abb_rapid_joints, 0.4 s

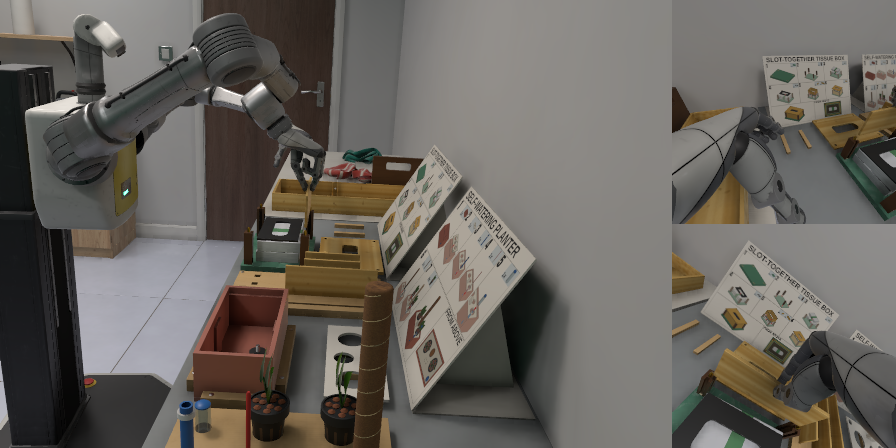R joints 118 47 -96 109 -104 73 -83, 573 -32 193, 7 -1 -100, 99 -12 7, 0, tips 17 42 134, 18 57 135, 7 49 68, -11 47 60. L joints 52 98 -57 109 -55 35 -166, 554 301 176, -6 -58 -81, -99 12 -1, 104, tips 8 13 132, 25 -114 134, 7 -114 134, -11 -116 130. Torso joints 572. Base. Camera 492 -1413 539, 11 95 -30, 99 -9 5
T_ROB_R: MoveAbsJ [118.3,47.4,-96.1,109.1,-103.6,73.3,-83.2], vmax, fine, tool0;
T_ROB_R: g_MoveTo 0.0;
T_ROB_R: Set_thumb [17.1,41.6,133.6];
T_ROB_R: Set_index [17.9,57.2,135.2];
T_ROB_R: Set_middle [6.6,48.7,67.6];
T_ROB_R: Set_ring [-10.7,46.7,60.5];
T_ROB_L: MoveAbsJ [52.2,97.9,-57.3,108.7,-55.0,34.6,-165.5], vmax, fine, tool0;
T_ROB_L: g_MoveTo 103.7;
T_ROB_L: Set_thumb [8.5,12.8,131.5];
T_ROB_L: Set_index [25.2,-114.1,133.6];
T_ROB_L: Set_middle [6.6,-114.5,134.2];
T_ROB_L: Set_ring [-10.9,-115.6,130.4];
Set_torso [572.1];
Set_base [0.0,0.0,0.0];

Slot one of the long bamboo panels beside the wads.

T_ROB_R: MoveAbsJ [117.8,46.9,-96.4,109.2,-104.2,73.4,-82.1], vmax, fine, tool0;
T_ROB_R: g_MoveTo 0.5;
T_ROB_R: Set_thumb [20.0,70.0,120.3];
T_ROB_R: Set_index [23.7,28.3,119.3];
T_ROB_R: Set_middle [6.6,48.4,67.8];
T_ROB_R: Set_ring [-10.7,45.9,60.8];
T_ROB_L: Set_thumb [8.7,12.7,131.6];
T_ROB_L: Set_middle [6.6,-114.6,134.2];
T_ROB_L: Set_ring [-10.9,-115.8,130.3];
